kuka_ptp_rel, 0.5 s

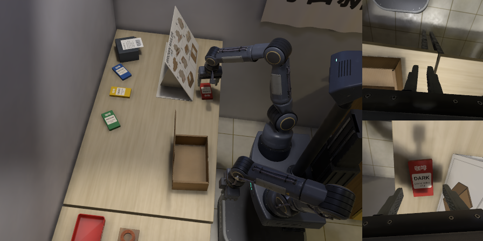R joints -13 17 -45 100 -14 54 59, 398 -439 80, 2 -12 -99, 99 15 0, 78. L joints -60 -6 -41 120 -28 66 30, 338 202 147, 14 0 -99, 0 100 0, 16. Torso joints 383. Base. Camera 558 813 1485, -2 -58 -81, -100 -4 6

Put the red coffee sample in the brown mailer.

R: PTP_REL {A1 5.31, A2 5.19, A3 1.63, A4 2.79, A5 3.39, A6 -8.28, A7 -3.18}
